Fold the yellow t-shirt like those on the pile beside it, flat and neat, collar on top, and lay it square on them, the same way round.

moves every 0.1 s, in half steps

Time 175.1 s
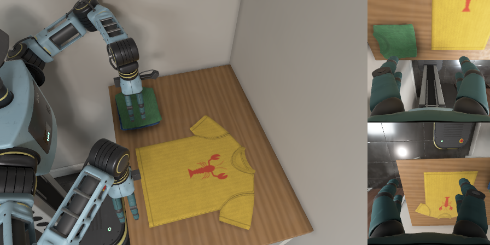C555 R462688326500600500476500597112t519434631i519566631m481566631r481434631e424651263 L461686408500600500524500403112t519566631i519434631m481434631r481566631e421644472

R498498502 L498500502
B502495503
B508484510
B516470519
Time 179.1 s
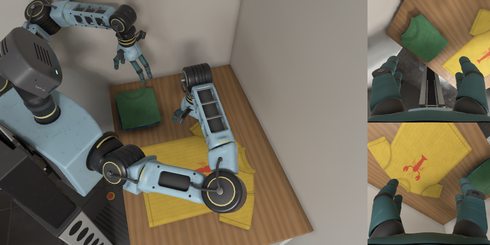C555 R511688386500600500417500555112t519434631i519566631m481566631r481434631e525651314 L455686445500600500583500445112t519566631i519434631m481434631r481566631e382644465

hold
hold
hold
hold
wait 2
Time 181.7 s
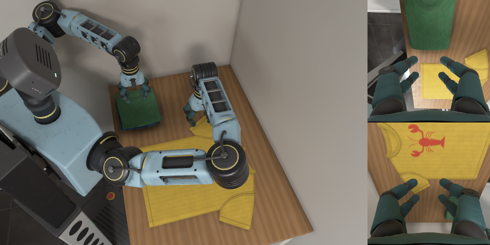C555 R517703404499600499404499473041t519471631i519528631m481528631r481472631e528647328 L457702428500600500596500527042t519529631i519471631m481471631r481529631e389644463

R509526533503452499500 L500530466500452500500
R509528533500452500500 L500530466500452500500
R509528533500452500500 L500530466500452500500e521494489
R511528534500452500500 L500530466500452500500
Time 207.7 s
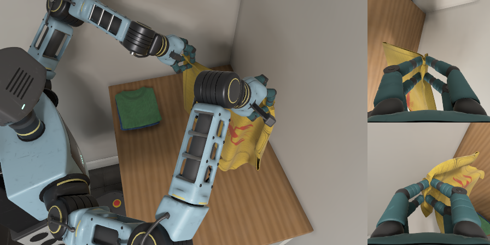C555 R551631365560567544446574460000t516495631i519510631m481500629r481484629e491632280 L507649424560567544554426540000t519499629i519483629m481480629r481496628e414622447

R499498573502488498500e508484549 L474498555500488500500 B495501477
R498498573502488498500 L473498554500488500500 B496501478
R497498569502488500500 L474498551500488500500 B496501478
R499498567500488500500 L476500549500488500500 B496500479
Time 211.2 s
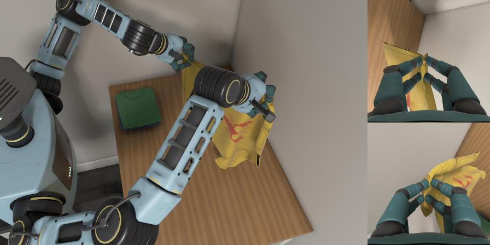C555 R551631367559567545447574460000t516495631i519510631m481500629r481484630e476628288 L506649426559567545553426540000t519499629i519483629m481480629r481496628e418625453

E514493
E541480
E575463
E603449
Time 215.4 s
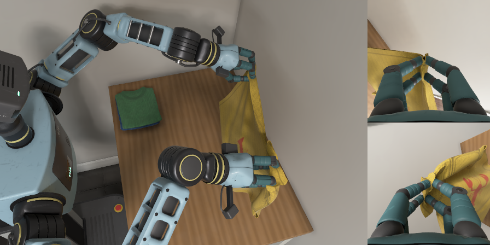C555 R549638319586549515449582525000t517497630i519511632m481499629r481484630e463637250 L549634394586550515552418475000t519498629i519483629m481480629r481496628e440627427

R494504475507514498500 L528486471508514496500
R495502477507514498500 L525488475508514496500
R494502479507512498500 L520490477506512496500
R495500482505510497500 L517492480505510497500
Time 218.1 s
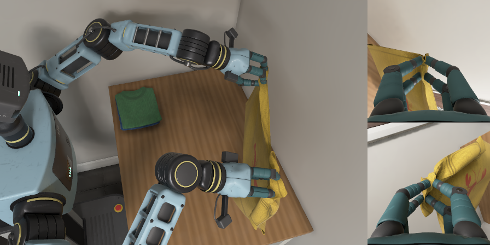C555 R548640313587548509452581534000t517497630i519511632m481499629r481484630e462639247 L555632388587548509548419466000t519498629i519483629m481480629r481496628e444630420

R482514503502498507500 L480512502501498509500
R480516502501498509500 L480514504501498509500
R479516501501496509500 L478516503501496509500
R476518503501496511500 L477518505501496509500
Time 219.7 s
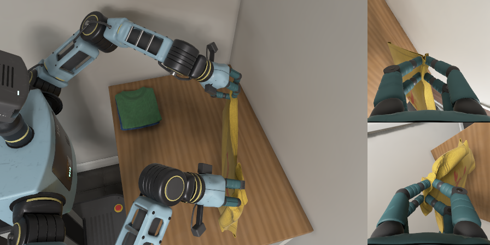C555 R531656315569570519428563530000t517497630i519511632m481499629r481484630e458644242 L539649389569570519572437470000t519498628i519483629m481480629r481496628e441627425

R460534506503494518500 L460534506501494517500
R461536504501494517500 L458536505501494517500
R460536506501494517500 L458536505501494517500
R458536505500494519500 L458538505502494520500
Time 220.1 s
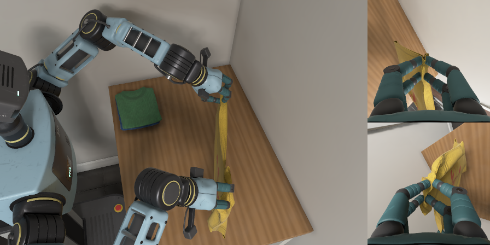C555 R525663315562576521422556528000t517497630i519511632m481499629r481484630e457646240 L532655390562576521578444472000t519498628i519483629m481480629r481496628e440627427

R458536505502494520500 L458536505502494520500
R459536503502494520500 L458536505502494520500
R458536505503494518500 L458536505503494518500
R458536505501494517500 L458538505503494518500
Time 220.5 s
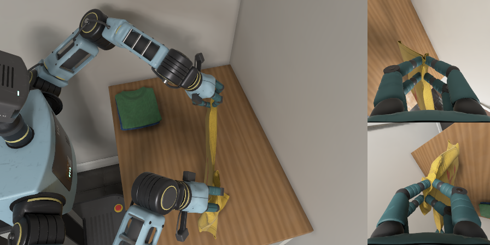C555 R519668316554581524417548526000t517497630i519511632m481499629r481484629e456648238 L527660391554581524583452474000t519498628i519483629m481480629r481496628e440628428

R458536505501494517500 L460538506503494518500
R458536505501494517500 L460536508501494517500
R461534504503494518500 L460534506501494517500
R461534504503494518500 L460534506501494517500
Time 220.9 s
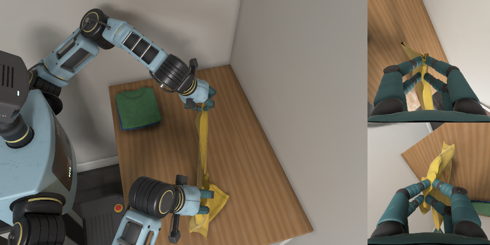C555 R512675317545585527411539524000t517497630i519511632m481499629r481484629e455651237 L520667391545585527589461477000t519498628i519483629m481480629r481496628e440629430

R461534504501494515500 L461534504503494516500
R461534504501494515500 L461534504503494516500
R463532505501494515500 L463534505501494515500
R465530505501494515500 L465532505501494515500
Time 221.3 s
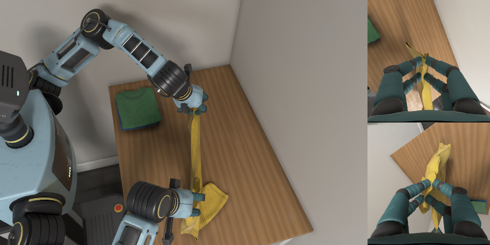C555 R506681317537588529407532521000t517497630i519511632m481499629r481484629e454653236 L514673392537588529593469479000t519498628i519483629m481480629r481496628e440629431

R467530506501494515500 L467530506499494515500
R467528504502496513500 L467528506500496513500
R467528504500496513500 L467526504502496513500
R469526505501496511500 L469526505503496511500
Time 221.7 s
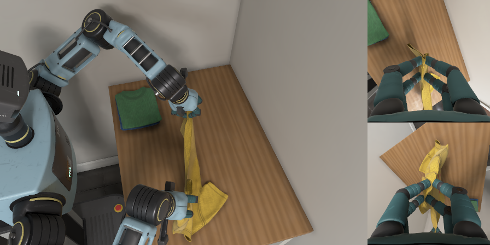C555 R501685318529591530405525519000t517497630i519511632m481499629r481484629e453655235 L509678393529591530595475481000t519498628i519483629m481480629r481496628e440631432

R472524503501496511500 L472524503501496511500
R473522504501496511500 L473524504501496511500
R475520505501496511500 L475522505501496509500
R478518503501496509500 L475520505501496509500
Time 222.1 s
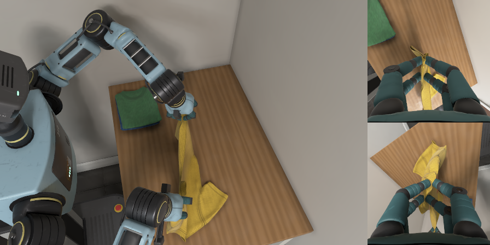C555 R497689318524592531403519517000t517497630i519511632m481499629r481484629e452656234 L505682393524592532597481483000t519498628i519483629m481480629r481496628e441631433

R480516504500496506500 L480516504
R485510501501498504500 L484510503500498506500
hold
hold
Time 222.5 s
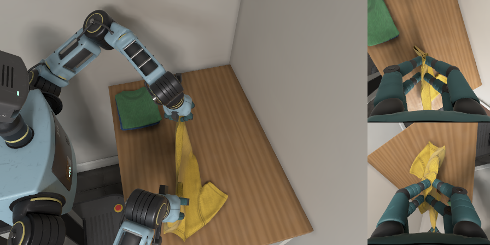C555 R495691318521592532403517516000t517497630i519511632m481499629r481484629e452657233 L503683393521592532597484484000t519498628i519483629m481480629r481496628e441632433

hold
hold
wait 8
R492500504499500502500 L493500502
R488500504 L488500504499500502500
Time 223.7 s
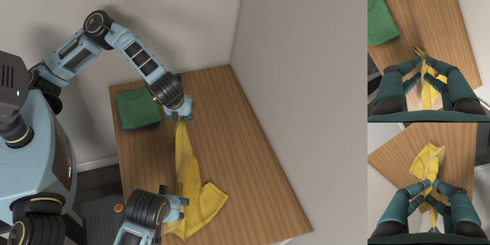C555 R495691318520593532403516516000t517497630i519511632m481499629r481484629e452657233 L502683393520593532597484484000t519498628i519483629m481480629r481496628e441632433

R485500506499498504500 L482502505
R484500505 L479502506499498504500
R481500506499496504500 L477504505499498504500
R479502506499496504500 L477506507498496506500
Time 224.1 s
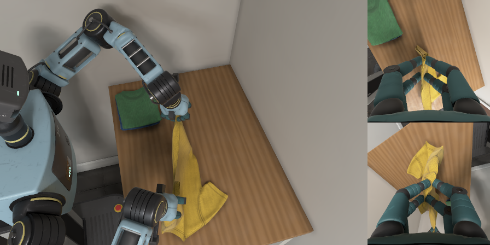C555 R492691319518593532402515514000t517497630i519511632m481499629r481484629e452657234 L500684394518593532598486485000t519498628i519483629m481480629r481496628e440632435

R477502505498496506500 L474506508498496506500
R477502507498496506500 L472508508498496506500
R475504506498496506500 L470508507498496506500
R475504506498496506500 L470510509498496506500
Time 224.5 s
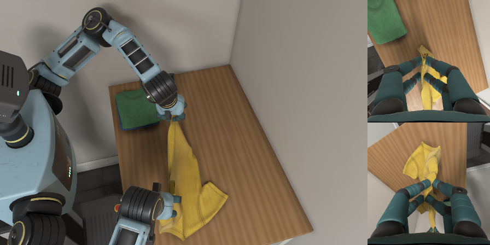C555 R489692320515594531402512512000t517497630i519511632m481499629r481484629e452657234 L496685395515594531598488487000t519498628i519483629m481480629r481496628e439632437

R475506506498496506500e501492503 L470512509498496506500
R474506508498496508500 L468514508498496508500
R474508508498496508500 L468514508499496508500
R474508508498496508500 L467516510499496508500
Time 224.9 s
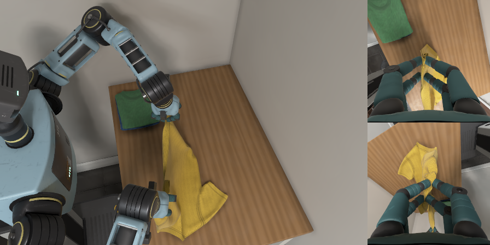C555 R486693321511595530401509510000t517497630i519511632m481499629r481484629e452656234 L491687396511595531599491490000t519498628i519483629m481480629r481495628e438633440

R475510506498494508500 L467516510498494508500
R475510506497494510500 L466518508497494510500e492502512
R477512507497494510500 L468520508497494510500
R476512509497494510500 L468522508496494511500
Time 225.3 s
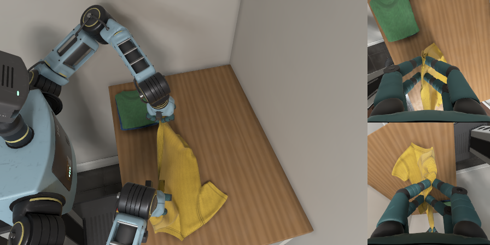C555 R481695322506596529400504507000t517497630i519511632m481500629r481484629e453655235 L486691397506595530600496493000t519498628i519483629m481480629r481495628e437633442

R477514507497494510500 L470522509496494511500
R477516507498494512500 L470524509496494511500
R479518508496494511500 L470526509497494510500
R480518508497494510500 L470528507497494510500
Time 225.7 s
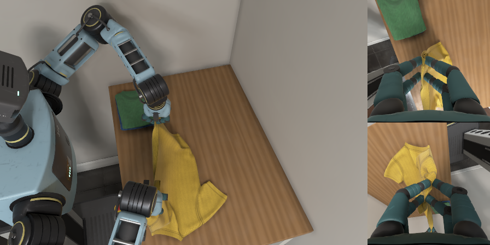C555 R478698323499596528400498503000t517497630i519511632m481500629r481484629e455655236 L481695398499596528600502497000t519498628i519483629m481480629r481495628e436635444

R481518506497494510500 L472528508497494510500
R481520506497494510500 L474528508497494510500
R483520507497494510500 L475526506497494510500
R483518507498494508500 L475526506497494510500
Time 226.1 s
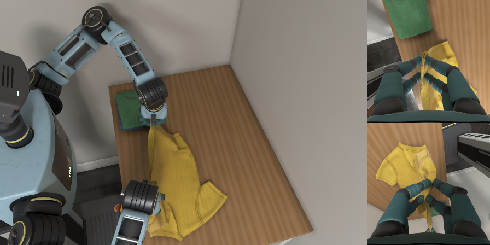C555 R475702324493596526400493500000t517497630i519511632m481500629r481484629e456655237 L477700399493596526600507500000t519498628i519483629m481480629r481495628e436637446

R485518506498494508500 L477526505498494508500
R486516504498496506500 L479524506498496508500
R488516504498496506500 L482522505498496506500
R491516503498496506500 L484522505498496506500
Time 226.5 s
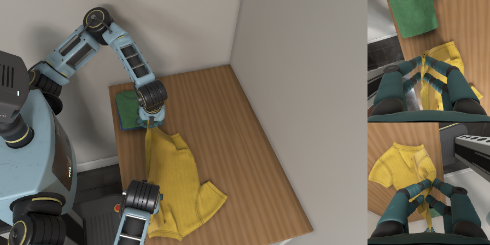C555 R473704325489596525401489498000t517497630i519511632m481500629r481484629e458655238 L474704400489596525599511502000t519498628i519483629m481480629r481495628e436639448

R491514503498496506500 L486520504498496506500
R492512504 L488516504
R493508502499498504500 L491510503499498504500
hold
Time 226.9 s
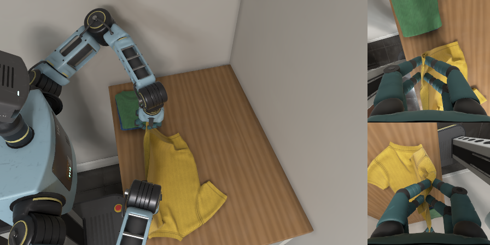C555 R473706325486596524401487496000t517497630i519511632m481500629r481484629e459655238 L472706401486596524599513504000t519498628i519483629m481480629r481495628e436641449

R496500501 L496502501
hold
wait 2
R497500503 L493502502
R495502503499498502500 L487504502499498502500
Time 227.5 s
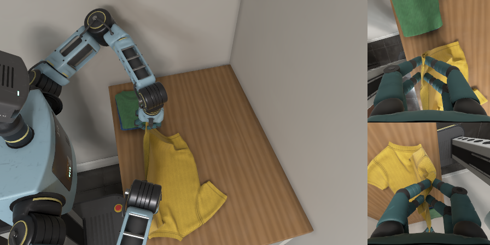C555 R472707325486596524401486496000t517497630i519511632m481500629r481484629e459655239 L472707401486596524599514504000t519498628i519483629m481480629r481495628e436641449

R491502503499498504500e504490506 L482508503499498504500
R491504503496496505500 L480510504496496505500
R488504504496496505500 L477512505496496505500
R488504504496496505500 L475514505496496505500
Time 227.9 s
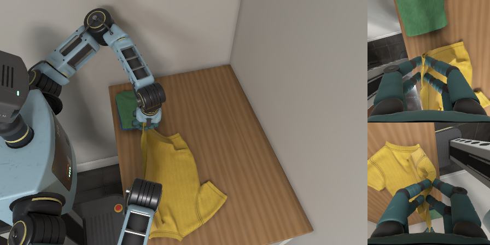C555 R471707326483596522401484494000t517497630i519511632m481500629r481484629e460654240 L469708401483596522599516506000t519498628i519483629m481480629r481495628e435642450

R487506506496496505500 L473516504496496505500
R485506506496494505500 L471518505496494507500
R485508506496494507500 L471518505496494507500
R485508506496494507500 L469520505496494507500
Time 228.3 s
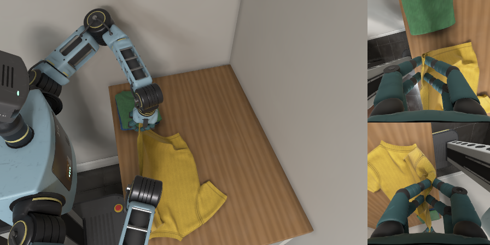C555 R469709326479596519402481492000t517497630i519511632m481500629r481484629e462653241 L465711402479596519598520508000t519498628i519483629m481480629r481495628e434644452

R485508506493494508500 L467520504494494506500
R484508505493494508500 L467522504493494508500
R483508507493492508500 L465522503493492508500
R483508507496492507500 L465524505495492509500
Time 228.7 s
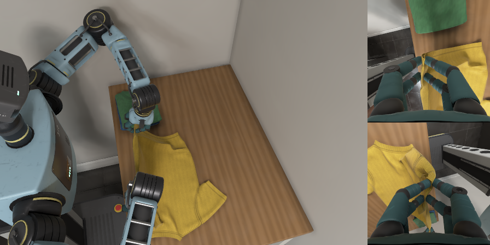C555 R467710327475596515403476490000t517497630i519511632m481500629r481484629e465652244 L460715402475596516597523511000t519498628i519483629m481480629r481495628e432646455

R483510507496492507500 L463524503495492509500
R484510505494492506500 L465524503493494508500
R484510505494494506500 L464524501494494506500
R484508505494494506500 L466524501492494506500
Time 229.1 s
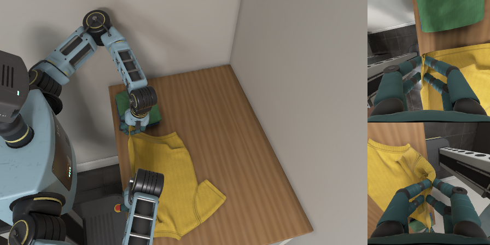C555 R464712328470595511405472486000t517497630i519511632m481500629r481484629e467651247 L454719402470595511595528514000t519498628i519483629m481480629r481495628e430648458

R485508508494494506500 L466526501494492506500
R485508506492492506500 L466526501492492506500e484510516
R485508506492492506500 L466524501494492506500e484510516
R485508506494492504500 L468522500492494504500
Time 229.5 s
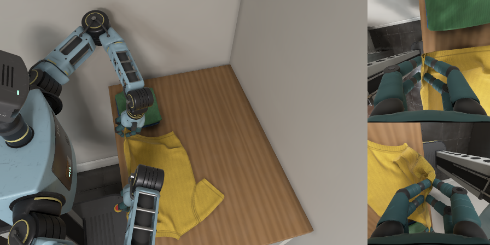C555 R462713329467594505407468484000t517497630i519511632m481500629r481484629e470650251 L449723402467594506593532517000t519498628i519483629m481480629r481495628e427651461

R485508506494494504500 L470522501494494504500
R486508504494494504500 L473522499494494504500
R488508504494496504500 L473520498494494504500
R489506503494496504500 L475518498494494504500
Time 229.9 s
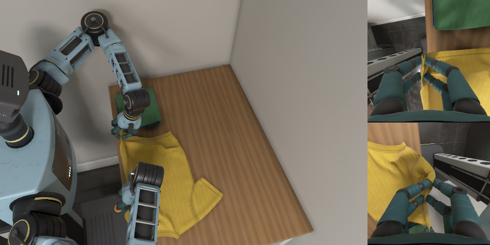C555 R460715330464593502408465482000t517497630i519511632m481500629r481484629e472650254 L445727402464593502592535519000t519498628i519483629m481480629r481495628e425653463

R489506503495496503500 L477518499494496504500
R491506503495496503500 L479516499495496503500
R491506503497496503500 L481514500497496503500
R493504502497496503500 L484512499
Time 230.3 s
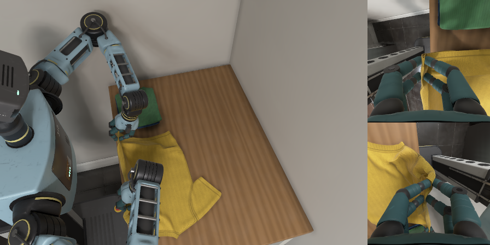C555 R459716330463593498409463481000t517497630i519511632m481500629r481484629e474649256 L442730402463593499591537520000t519498628i519483629m481480629r481495628e423655464

L490508499497498501500
hold
hold
hold
hold
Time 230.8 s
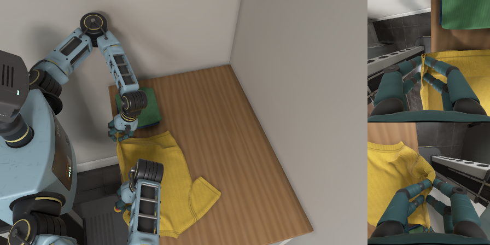C555 R459716330462593497409463480000t517497630i519511632m481500629r481484629e475649257 L441730402463593497591537520000t519498628i519483629m481480629r481495628e423656465

hold
R498500499
L497500497
hold
hold
L498498499
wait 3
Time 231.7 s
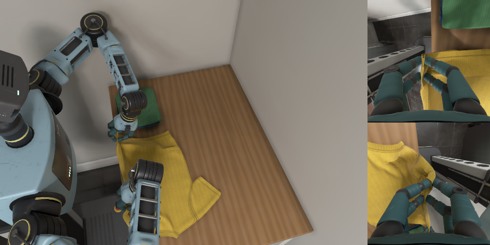C555 R459716330462593498409463480000t517497630i519511632m481500629r481484629e475650257 L441730402462593497591537520000t519498628i519483629m481480629r481495628e423656465

hold
R498504499 L497504501
R497510501499498497500 L497506501501500498500
R497514501 L497510501499498497500
R497516503 L497510503499498496500
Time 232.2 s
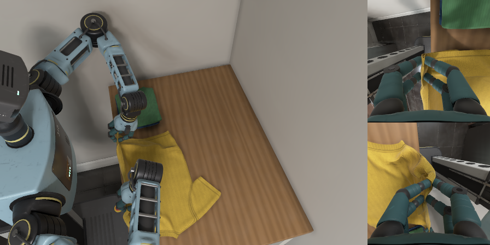C555 R459718330463593497409463480000t517497630i519511632m481500629r481484629e475650257 L441732402463593497591537520000t519498628i519483629m481480629r481495628e423656465

R497518503499498497500 L497512503499498496500
R497520503 L497512503500498494500
R499522504499498497500 L497514503500498494500
R499522504499498497500 L497514503500498494500
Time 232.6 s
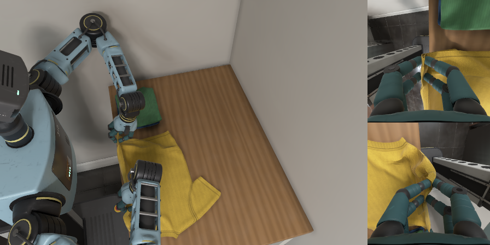C555 R459721331464593496409464479000t517497630i519511632m481500629r481484629e476650259 L441734403466594497592534521000t519498628i519483629m481480629r481495628e422657466

R499522504499498496500 L497516503498498493500
R498524506499498496500 L497516503498498493500
R498524506499498496500 L497516503498498493500
R500526506497498495500 L496516505500498494500
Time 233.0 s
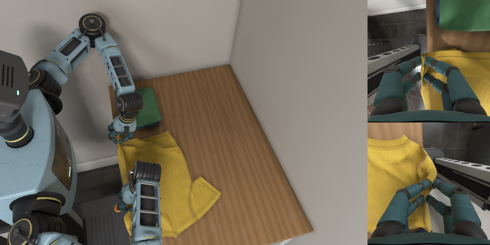C555 R459725332466594495409466478000t517497630i519511632m481500629r481484629e478651261 L440736403470595495593531522000t519498628i519483629m481480629r481495628e420658467

R503526505497498495500 L496518505499498491500
R503526505497496495500e510498520 L496518505499498491500
R500524506 L496516505499496491500
R502524507499496496500 L497516503499496491500
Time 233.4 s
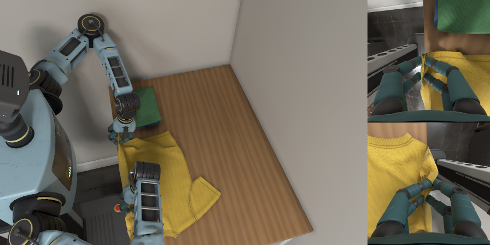C555 R459729333469595493408468477000t517497630i519511632m481500629r481484629e479652264 L440739404474596494594526523000t519498628i519483629m481480629r481495628e418659468

R502524507500498494500 L499516504501498492500
R506522506501500492500 L499516504501500492500
R510522508501500490500 L498514506501500490500
R514520509502500488500 L500514506501500490500t499472476e492498504
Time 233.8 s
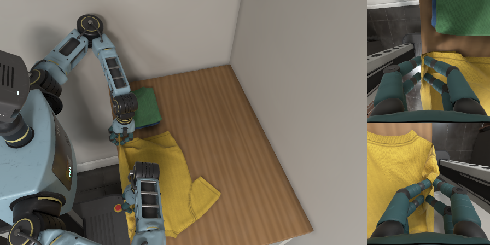C555 R461733334473596493407472477000t517497630i519511632m481500629r481484629e481652267 L440742405479598495595522524000t519497628i519482630m481480629r481495628e416660469

R516520509504500489500 L500514506503500490500
R520518511504500489500 L502512507503500490500
R522518509504500489500 L503512505503500490500
R522518509504500489500 L504510506503500490500
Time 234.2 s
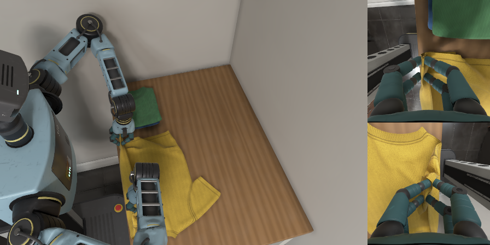C555 R465736336479598495405478476000t517498630i519511632m481500629r481484629e482653269 L441744406484599496596516524000t519497628i519482630m481480629r481495628e415660469

R520520509502500488500 L505510504503500490500
R521520507501500490500 L503510503503500490500
R519520506501500490500 L504508501501500490500
R519518506504500489500 L504508501501500492500
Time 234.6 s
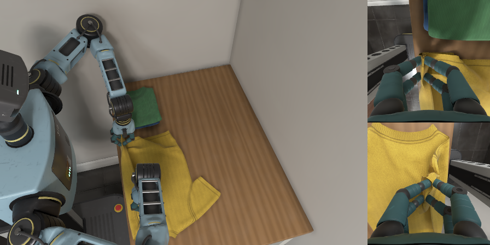C555 R468740337484599496404483476000t517498630i519511632m481499629r481484629e482653270 L442746407489599497596511524000t519497628i519482630m481480629r481495628e415661470

R517518506504500489500 L504506501501500492500
R516518503504500489500 L504506501502500492500e497512501
R516518503504500489500 L504506501502500492500e495518503
R516516503504500489500 L504506501502500492500e495518503
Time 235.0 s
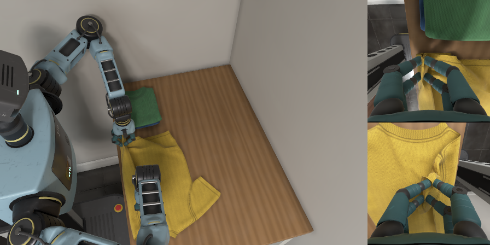C555 R471743338490599498403490476000t517498630i519511632m481499629r481484629e483654271 L443747407493600498597507524000t519497628i519483630m481480629r481495628e414662470

R513516504503498490500 L504504501e495512503
R513514504501498490500 L504504501502500494500
R511514504501500490500 L502504501502500494500
R512514502502500492500 L502502501502500494500
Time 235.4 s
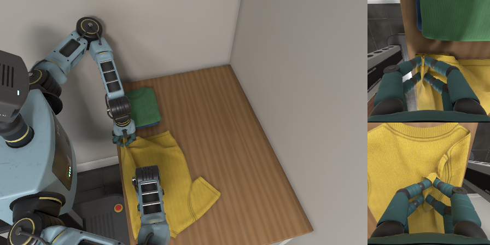C555 R474745339495600499403495475000t517498630i519511632m481499629r481484629e483655272 L444748407496600499597504524000t519497628i519483630m481480629r481495628e414664470

R510512501502500492500 L502502501502500494500
R510512501502500492500 L502502501502500494500
R508510501 L502502501
R508510502502500494500 L502502501501500496500
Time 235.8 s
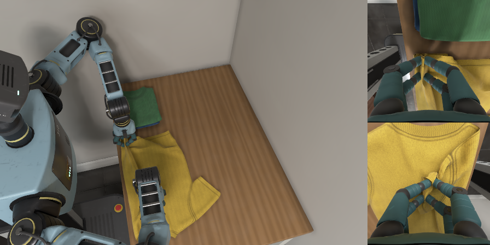C555 R476747339499600500403499475000t517498630i519511632m481499629r481484629e484656273 L445748408499600500597501524000t519497628i519483630m481480629r481495628e413664471

hold
hold
hold
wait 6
R503500499 L500500500
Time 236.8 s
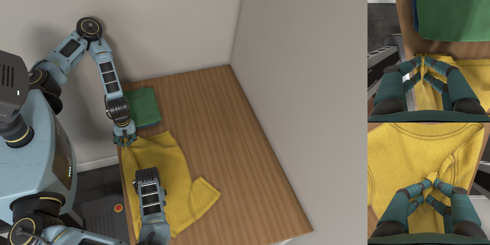C555 R476748340500600500403500475000t517498630i519511632m481499629r481484629e484656273 L445749408500600500597500524000t519497628i519483630m481480629r481495628e413664471

R504502499 L502500501
R508504501 L504502499
R510504501 L506502500
R512504502 L508502501
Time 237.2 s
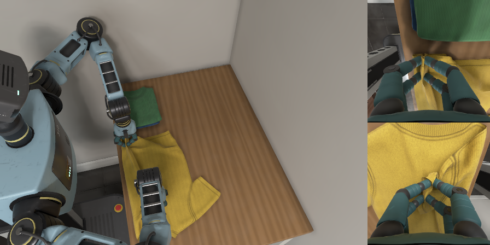C555 R477748340500600500403500475000t517498630i519511632m481499629r481484629e484656273 L445749408500600500597500524000t519497628i519483630m481480629r481495628e414664470

R512504502 L508502502
R510504503 L506502502
R508504502 L504502501
R506502502
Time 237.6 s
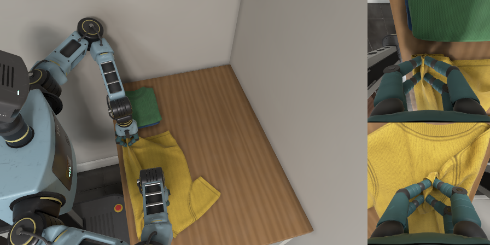C555 R479749340500600500403500475000t517498630i519511632m481499629r481484629e484657274 L447749408500600500597500524000t519497628i519483630m481480629r481495628e414664470

hold
hold
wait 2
R500500500t501533473i500450451m500460456r500545463 L500500500i500547462m500547464r500462457
R503500499t501522484i500460468m500471473r500536476 Lt499484487i500537476m500538478r500474475
